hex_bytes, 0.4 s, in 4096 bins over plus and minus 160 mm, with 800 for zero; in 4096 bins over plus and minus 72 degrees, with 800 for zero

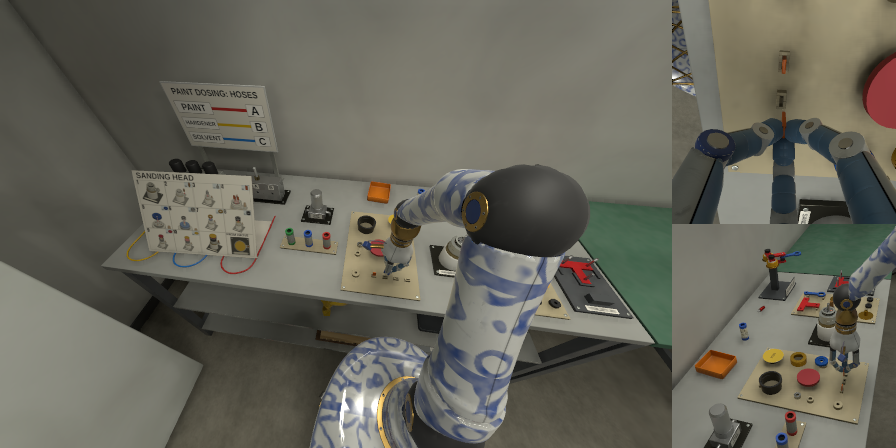R 180 637 393, 0 100 0, 56 0 83, 0, tips 0 -9 147, 6 5 147, -6 3 146. Base. Head 9 47. Camera 1562, 0 73 68, 100 0 0

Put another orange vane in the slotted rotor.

68CA0162B82982B632FFF8008187F47F27D97E98227ED7EC800800800800800
